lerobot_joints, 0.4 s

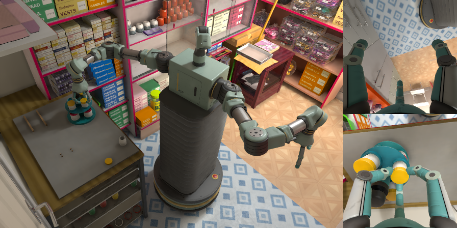R joints 81 76 -74 92 129 -120 12, 434 -518 162, 0 0 -100, 71 70 0, 33, tips 0 -25 145, 21 12 144, -22 12 145. L joints 102 41 70 115 36 120 71, 48 607 244, 0 0 -100, 0 -100 0, 142, tips 0 82 147, 71 -41 147, -71 -41 147. Torso joints 352. Base. Camera 1055 648 1270, -56 -44 -70, -64 77 3
{"right_j1.pos": 80.6, "right_j2.pos": 75.8, "right_j3.pos": -73.6, "right_j4.pos": 91.8, "right_j5.pos": 129.1, "right_j6.pos": -120.2, "right_j7.pos": 12.1, "right_grip.pos": 23, "right_thumb_x.pos": 0.0, "right_thumb_y.pos": -24.5, "right_thumb_z.pos": 144.7, "right_index_x.pos": 20.9, "right_index_y.pos": 11.5, "right_index_z.pos": 144.1, "right_middle_x.pos": -22.3, "right_middle_y.pos": 11.8, "right_middle_z.pos": 145.4, "left_j1.pos": 102.3, "left_j2.pos": 40.9, "left_j3.pos": 69.9, "left_j4.pos": 114.7, "left_j5.pos": 35.8, "left_j6.pos": 119.6, "left_j7.pos": 71.3, "left_grip.pos": 100, "left_thumb_x.pos": 0.0, "left_thumb_y.pos": 82.0, "left_thumb_z.pos": 146.6, "left_index_x.pos": 71.1, "left_index_y.pos": -41.0, "left_index_z.pos": 146.5, "left_middle_x.pos": -71.1, "left_middle_y.pos": -41.0, "left_middle_z.pos": 146.5, "t1.pos": 352.0, "forward.pos": 0.0, "left.pos": 0.0, "turn_left.pos": 0.0}

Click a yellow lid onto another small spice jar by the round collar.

{"right_j1.pos": 80.8, "right_j2.pos": 75.9, "right_j3.pos": -73.6, "right_j4.pos": 91.8, "right_j5.pos": 129.2, "right_j6.pos": -120.4, "right_j7.pos": 12.2, "right_grip.pos": 27, "right_thumb_x.pos": 0.0, "right_thumb_y.pos": -27.6, "right_thumb_z.pos": 145.3, "right_index_x.pos": 23.8, "right_index_y.pos": 13.0, "right_index_z.pos": 144.5, "right_middle_x.pos": -25.0, "right_middle_y.pos": 13.2, "right_middle_z.pos": 145.9, "left_j1.pos": 102.3, "left_j2.pos": 40.9, "left_j3.pos": 69.9, "left_j4.pos": 114.7, "left_j5.pos": 35.8, "left_j6.pos": 119.6, "left_j7.pos": 71.3, "left_grip.pos": 100, "left_thumb_x.pos": 0.0, "left_thumb_y.pos": 82.0, "left_thumb_z.pos": 146.6, "left_index_x.pos": 71.1, "left_index_y.pos": -41.1, "left_index_z.pos": 146.5, "left_middle_x.pos": -71.1, "left_middle_y.pos": -41.1, "left_middle_z.pos": 146.5, "t1.pos": 352.0, "forward.pos": 0.1, "left.pos": -0.1, "turn_left.pos": 0.0}
